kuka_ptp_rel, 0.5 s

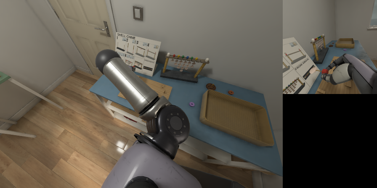R joints 108 10 -18 67 132 74 20, 463 -481 980, 11 -81 -58, -99 -16 3, 5, tips 14 26 105, 13 50 106, 6 37 58, -9 35 51. Torso joints 832. Base. Head -55 58. Camera 92 -58 1490, 30 -43 -85, -82 -57 0

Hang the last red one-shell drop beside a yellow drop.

PTP_REL {A1 14.88, A2 8.62, A3 -18.16, A4 1.95, A5 1.80, A6 -9.76, A7 -22.39}
GRIP(0.0)
